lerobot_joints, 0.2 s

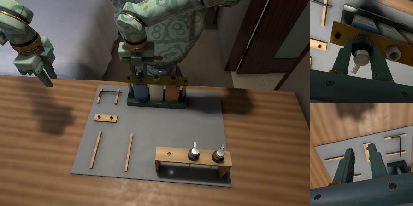R joints 129 52 -111 102 141 -107 -13, 497 -277 236, 1 -1 -100, -100 -9 -1, 25. L joints 134 3 -114 111 137 -72 123, 367 -27 171, 0 0 -100, -17 98 0, 31. Torso joints 268. Base. Camera 853 119 695, -57 -11 -82, -17 99 -1
{"right_j1.pos": 129.5, "right_j2.pos": 51.5, "right_j3.pos": -110.7, "right_j4.pos": 102.4, "right_j5.pos": 141.2, "right_j6.pos": -107.5, "right_j7.pos": -13.1, "right_grip.pos": 22, "left_j1.pos": 133.5, "left_j2.pos": 3.2, "left_j3.pos": -114.0, "left_j4.pos": 110.6, "left_j5.pos": 137.0, "left_j6.pos": -71.8, "left_j7.pos": 123.1, "left_grip.pos": 28, "t1.pos": 268.1, "forward.pos": 0.0, "left.pos": 0.0, "turn_left.pos": 0.0}

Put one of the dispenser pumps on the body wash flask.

{"right_j1.pos": 129.5, "right_j2.pos": 51.5, "right_j3.pos": -110.7, "right_j4.pos": 102.4, "right_j5.pos": 141.2, "right_j6.pos": -107.5, "right_j7.pos": -13.1, "right_grip.pos": 22, "left_j1.pos": 133.0, "left_j2.pos": 2.9, "left_j3.pos": -114.3, "left_j4.pos": 110.6, "left_j5.pos": 136.2, "left_j6.pos": -71.3, "left_j7.pos": 123.3, "left_grip.pos": 0, "t1.pos": 268.1, "forward.pos": 0.0, "left.pos": 0.0, "turn_left.pos": 0.0}
